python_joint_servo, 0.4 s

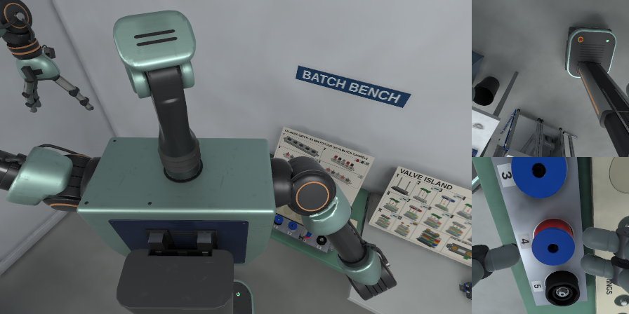R joints -30 37 104 33 -73 43, 257 -400 857, -2 0 -100, 83 -56 -2, 46, tips 0 -32 130, 12 31 130, -12 31 130. L joints 18 131 117 -46 90 -70, 338 391 1447, 0 0 -100, 0 -100 0, 126, tips 0 75 145, 12 -74 147, -12 -74 147. Torso joints 903. Base. Camera -235 -92 1882, 66 0 -75, 0 -100 1
right.servo_j([-0.515, 0.638, 1.815, 0.581, -1.274, 0.743])
right.gripper.move(0.046)
right.move_thumb(0.000, -0.032, 0.130)
right.move_index(0.012, 0.031, 0.130)
right.move_middle(-0.012, 0.031, 0.130)
left.servo_j([0.314, 2.292, 2.038, -0.795, 1.564, -1.226])
left.gripper.move(0.126)
left.move_thumb(0.000, 0.075, 0.145)
left.move_index(0.012, -0.074, 0.147)
left.move_middle(-0.012, -0.074, 0.147)
torso.move(0.903)
base.move(0.000, 0.000, 0.000)

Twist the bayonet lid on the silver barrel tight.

right.servo_j([-0.434, 0.453, 1.845, 0.414, -1.386, 0.461])
right.gripper.move(0.047)
left.servo_j([0.314, 2.294, 2.040, -0.793, 1.562, -1.225])
